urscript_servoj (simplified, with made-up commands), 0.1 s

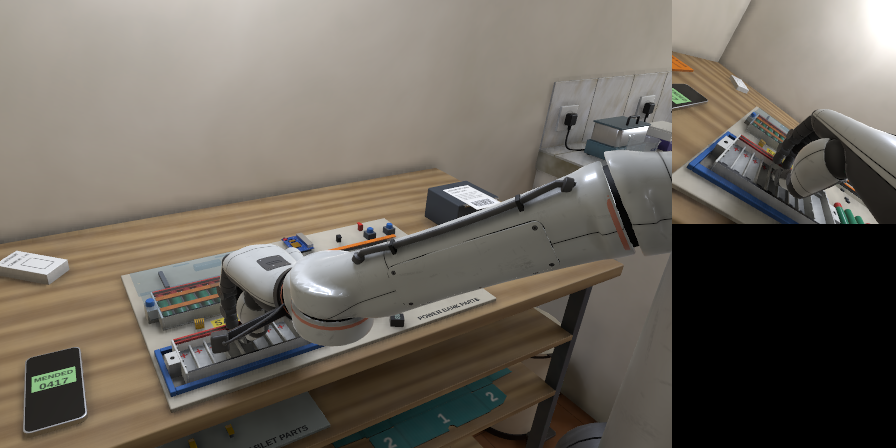R joints -57 -15 137 -93 41 94, 440 345 863, 38 10 -92, 88 25 39, 7, tips 21 52 177, 33 80 178, 9 80 178, -14 57 94, -30 55 84. Torso joints 294. Base. Camera -213 385 1360, 86 -23 -45, -24 -97 4
servoj([-0.9973, -0.2634, 2.3960, -1.6299, 0.7204, 1.6391])
rq_move(243)
set_thumb([0.021, 0.052, 0.177])
set_index([0.033, 0.080, 0.178])
set_middle([0.009, 0.080, 0.178])
set_ring([-0.014, 0.057, 0.094])
set_little([-0.030, 0.055, 0.084])
set_torso([0.294])
set_base([0.000, 0.000, 0.0000])

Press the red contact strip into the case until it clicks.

servoj([-0.9964, -0.2598, 2.3992, -1.6374, 0.7198, 1.6486])
rq_move(241)
set_thumb([0.022, 0.052, 0.177])
set_index([0.033, 0.081, 0.179])
set_middle([0.009, 0.081, 0.178])
set_little([-0.029, 0.055, 0.084])
set_base([0.000, 0.000, -0.0001])
